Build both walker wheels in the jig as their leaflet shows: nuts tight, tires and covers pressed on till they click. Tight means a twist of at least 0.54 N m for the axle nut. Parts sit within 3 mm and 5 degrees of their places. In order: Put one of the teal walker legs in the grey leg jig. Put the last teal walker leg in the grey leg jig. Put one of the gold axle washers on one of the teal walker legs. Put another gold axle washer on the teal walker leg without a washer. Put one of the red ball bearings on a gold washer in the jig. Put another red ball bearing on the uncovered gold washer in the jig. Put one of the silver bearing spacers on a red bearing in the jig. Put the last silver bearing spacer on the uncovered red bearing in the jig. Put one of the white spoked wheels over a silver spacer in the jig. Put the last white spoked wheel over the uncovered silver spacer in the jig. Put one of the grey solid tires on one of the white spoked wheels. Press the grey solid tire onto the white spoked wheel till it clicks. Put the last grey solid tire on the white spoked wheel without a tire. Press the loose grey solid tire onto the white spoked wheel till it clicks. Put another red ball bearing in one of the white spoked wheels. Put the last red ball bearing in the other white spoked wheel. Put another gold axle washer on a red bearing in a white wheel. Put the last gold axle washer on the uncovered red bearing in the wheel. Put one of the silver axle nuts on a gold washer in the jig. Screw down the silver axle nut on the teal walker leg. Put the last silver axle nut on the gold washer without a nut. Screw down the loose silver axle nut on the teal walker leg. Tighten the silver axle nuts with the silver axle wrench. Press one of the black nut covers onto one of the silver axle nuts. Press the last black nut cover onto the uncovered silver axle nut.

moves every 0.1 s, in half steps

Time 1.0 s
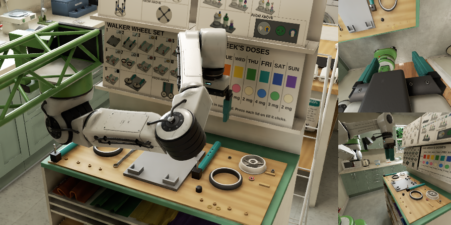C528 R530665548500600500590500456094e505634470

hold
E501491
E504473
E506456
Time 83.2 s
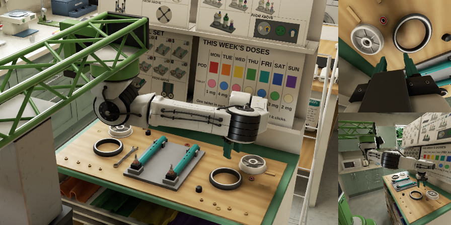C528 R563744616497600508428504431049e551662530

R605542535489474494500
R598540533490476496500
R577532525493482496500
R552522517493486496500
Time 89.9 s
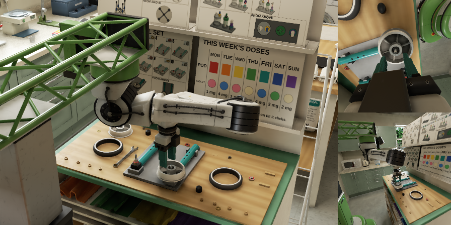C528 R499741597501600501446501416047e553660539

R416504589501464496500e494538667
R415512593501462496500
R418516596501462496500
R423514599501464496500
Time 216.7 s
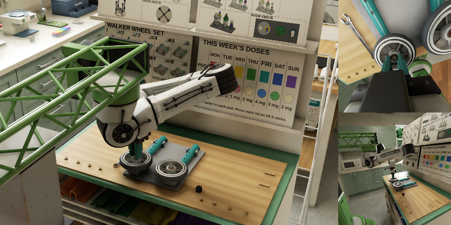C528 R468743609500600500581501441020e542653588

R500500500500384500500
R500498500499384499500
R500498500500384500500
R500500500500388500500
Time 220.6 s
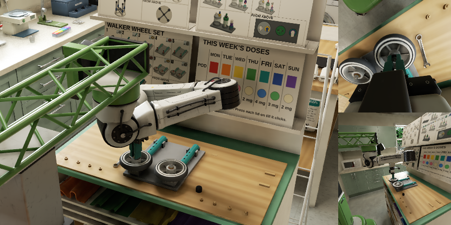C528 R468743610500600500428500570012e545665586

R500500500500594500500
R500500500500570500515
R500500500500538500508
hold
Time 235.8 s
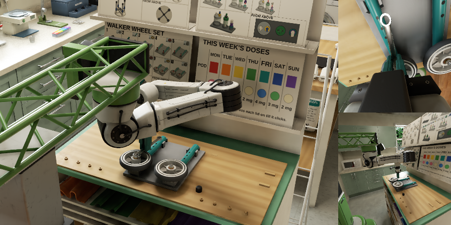C528 R476743623499600499582500442013e546666583

R497498491
R499498496
hold
hold
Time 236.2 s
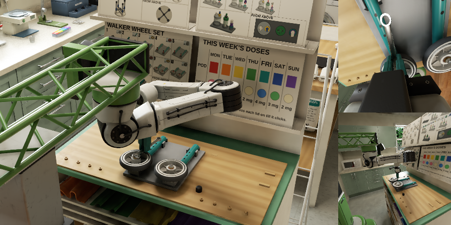C528 R476743622499600499582500442013e547666583

R504500496501510499500
R507500493501520499500
R509498492500526500500
R509500492500528500500
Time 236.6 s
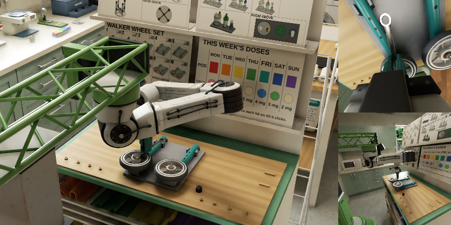C528 R478743621499600499573500432013e547666581

R510498490500528500500
R510498490500528500500
R507498493500524500500
R504500496500518500500
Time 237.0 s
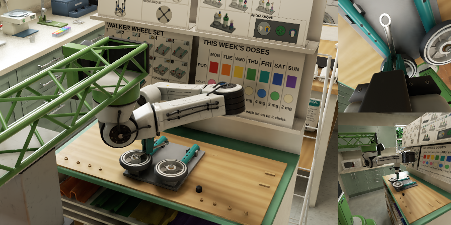C528 R479743619499600500562500421013e548666578

hold
R501498499500510500500
hold
hold
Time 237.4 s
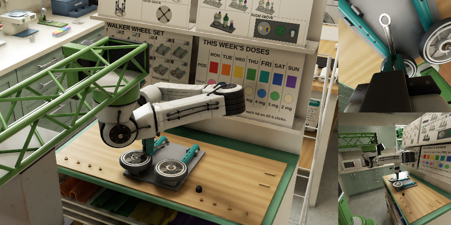C528 R479743619499600500560500420013e549666577

R499498501500496500500
R496498504500488500500e498506507
R497498506500490500500
R501500507
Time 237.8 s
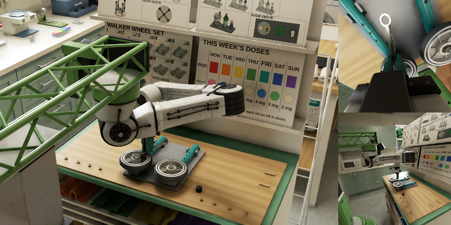C528 R479743620499600500564500423013e548666578

R507500510500498500500
R511498514
R512498519
R517498517500498500500
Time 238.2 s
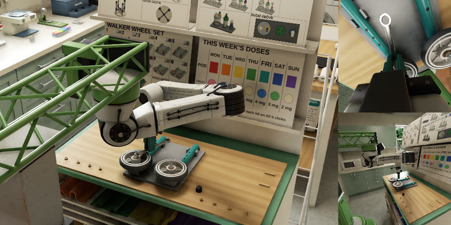C528 R481743623499600499565500424013e548666578

R532494502
R553488480500498500500
R580482462500496500500
R601476450500494500500
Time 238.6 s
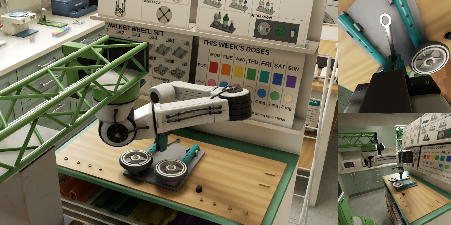C528 R495740618499600500567501426013e552664565

R611474445
R607480447499496499500e500488370
R577502462499496499500e494502416
R541524480e498514460
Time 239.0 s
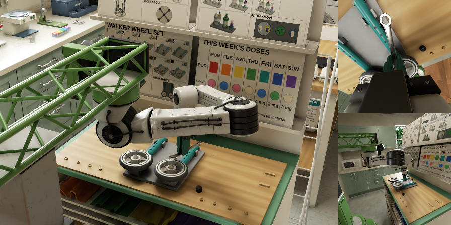C528 R514739609499600499569500428013e552661539

R516522493
hold
hold
hold
R500504500
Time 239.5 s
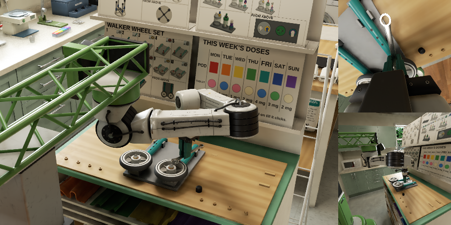C528 R515741609499600499569500428013e552662538

R499508499500502500500
R499510499
R497508497
R497504494
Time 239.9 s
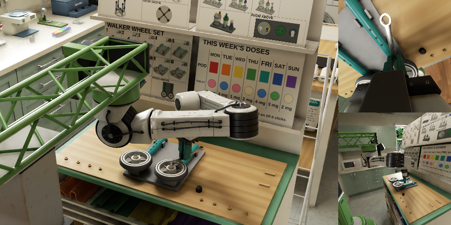C528 R515743608499600499568500427013e552664538

R497500494
R499500496
hold
R499498499
hold
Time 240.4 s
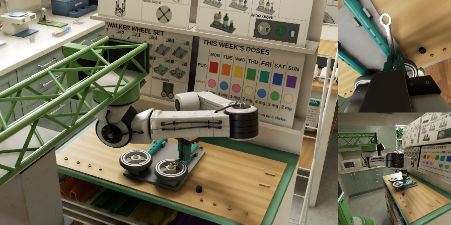C528 R514743607499600499568500427013e552664537

hold
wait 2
R497500497
R497500494
R497500494
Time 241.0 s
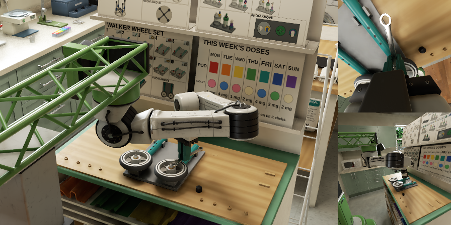C528 R514743607499600499568500427013e552664537

R496498493
R493498490
R493498490
R495500491
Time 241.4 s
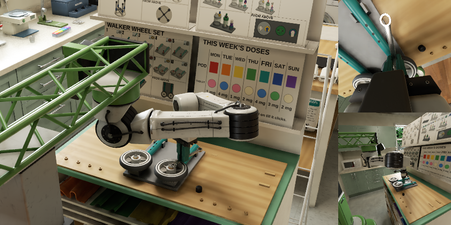C528 R513743605499600499568500427013e552663536

R495500491
R496498493
hold
hold
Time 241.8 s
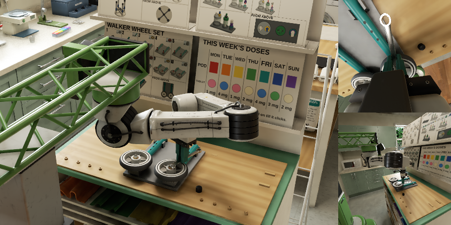C528 R512743604499600499568500427013e552663535

R500500500
R501500499500502500500
R504500496500510500500
R506498492500520500500
R507498490500526500500
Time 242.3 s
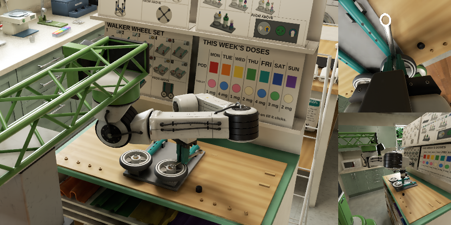C528 R513743603499600499563500422013e552663533

R507498490500528500500
R507500490500530500500
R506498489500530500500
R504498490500526500500
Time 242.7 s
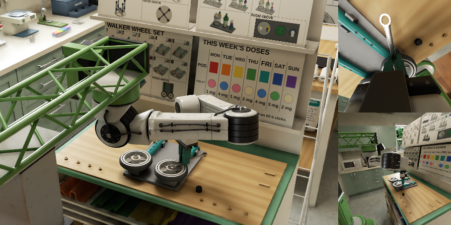C528 R514743601499600500548500412013e551663530

R503498494500520500500
hold
hold
hold
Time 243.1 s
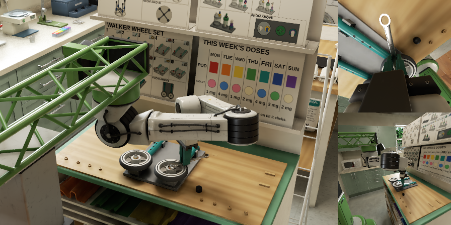C528 R515743600499600500543500409013e551663529

R499500501499496501500
R497500506499488501500
R500498506
R504498507500496500500
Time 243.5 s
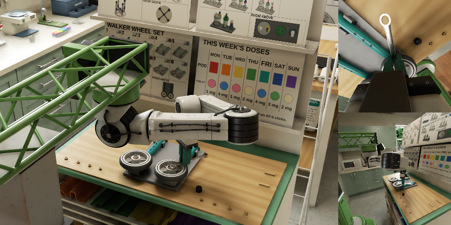C528 R515743601498600499547500412013e551663530

R508498509
R511500512
R515500516
R515496519
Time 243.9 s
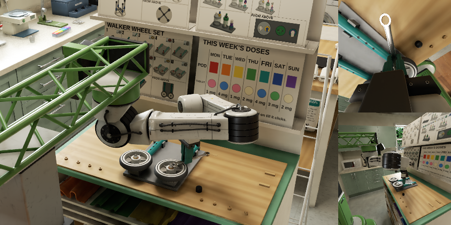C528 R517743604498600499548500412013e551663532

R501484521501512499500
R483472525501528499500
R461478540500554500500
R445490556499576499500
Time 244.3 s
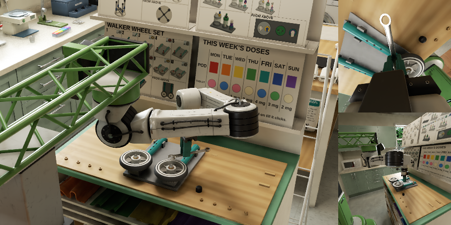C528 R514739610499600500528500404013e552661539

R435498562499588499500
R432496562501590499500
R432496560501592499500
R430496557500592500500
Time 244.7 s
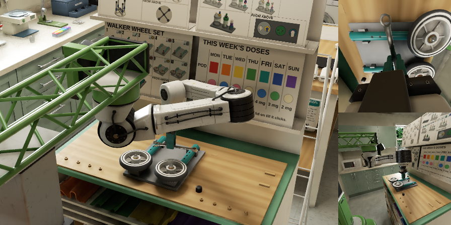C528 R500739623499600499464499407013e552661561

R428498552500592500500
R426498547501592499500
R423496541501594499500
R419496537500594500500
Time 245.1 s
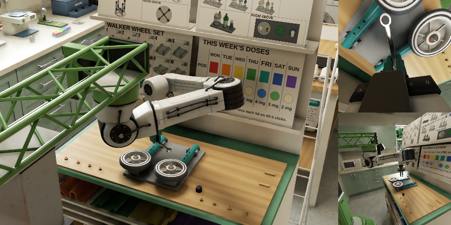C528 R484739633500600500414500450013e546661582

R416496531500592500500e463508586
R416498528500590500500
R422504525503586500500
R430512520501576499500
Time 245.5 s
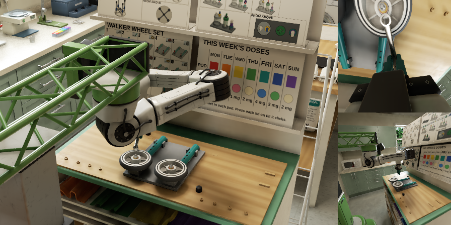C528 R467739639500600500401500513013e537663600

R450518515500556500500
R469524511500536500500
R483528505501520501500
R486528503501512501500
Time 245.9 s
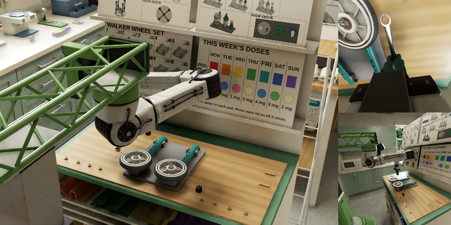C528 R459744642500600500409500542013e532666608

R493530501500508500500
R497530500
R500530500500502500500
R499530501
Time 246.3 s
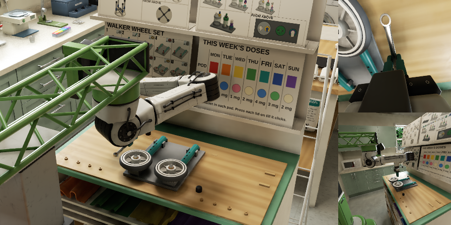C528 R458749642500600500411500545013e531670609

R499530499
R499530499
R500530500
R500530500
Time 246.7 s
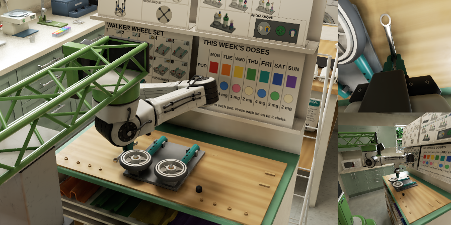C528 R458757642500600500411500546013e530674610

R500530500
R500528500500500500515
R501516499500500500512
hold
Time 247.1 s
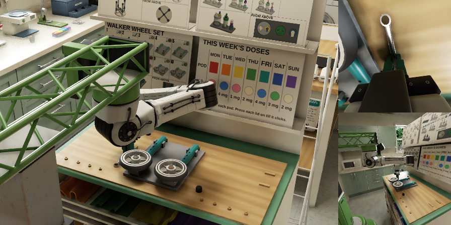C528 R458763642500600500411500546013e530678610

hold
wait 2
R500500500
hold
hold
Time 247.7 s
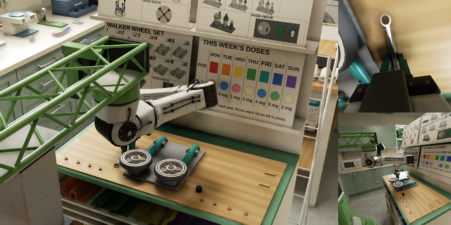C528 R458763642500600500411500546025e530678610

R500470503500494500500
R503444509500484497511
R511442523502460493500
R516458537502438490500
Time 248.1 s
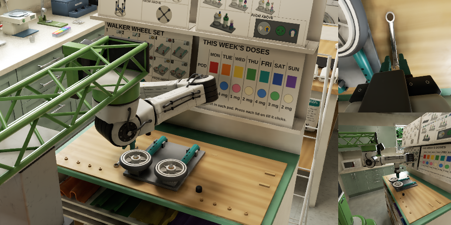C528 R459754644502600501405502532025e529671611

R519476546502424487500
R519490548500420486500
R520498547497420486500
R520500547497422486500
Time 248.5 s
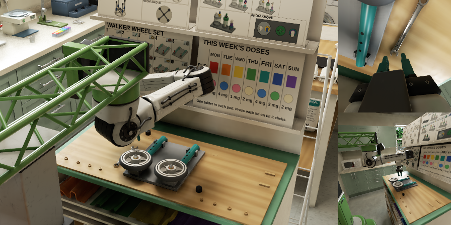C528 R463751654510599504403511476036e526666614

R520502547496422484500
R519502546493422484500
R519500546492422483500
R520500547490422481500
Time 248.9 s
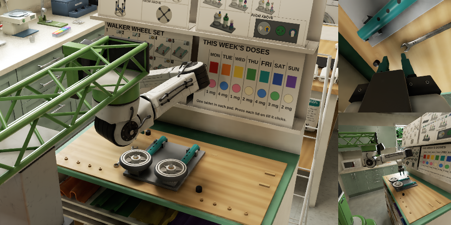C528 R467752663517598507428517433036e521663618

R520500547488422481500
R520502547488422481500
R520502547486424480500
R519500546483424480500
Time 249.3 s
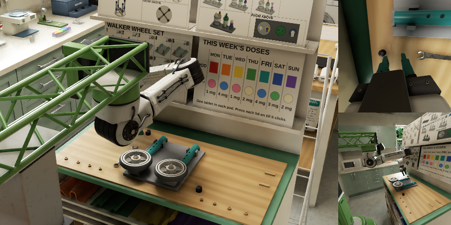C528 R471752674526596512486516402036e516661622

R518500544483426480500
R518500541483432480500
R514500531488450484500
R510498521490468490500
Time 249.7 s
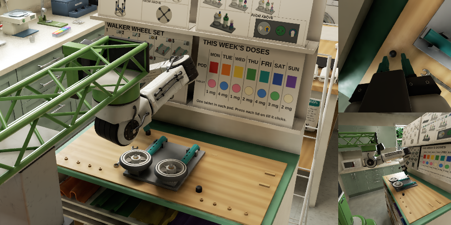C528 R475752683533593514533503406036e511660626

R504498510496482496500
R500500503499494499500
hold
hold
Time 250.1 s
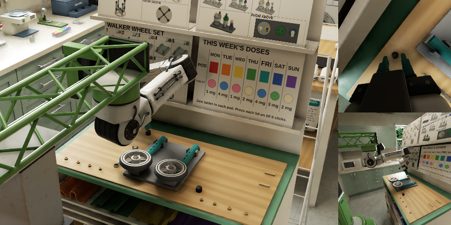C528 R475752684534593515540500409036e510660626

R506518503
R510536504
R513542504
R513532504500500500464
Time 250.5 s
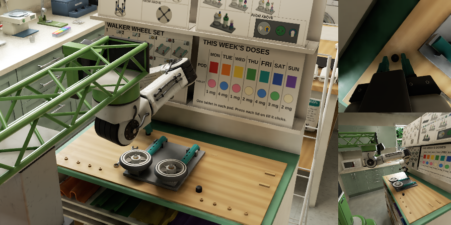C528 R477758685534593515540500408036e510664627

R508518503
hold
hold
hold
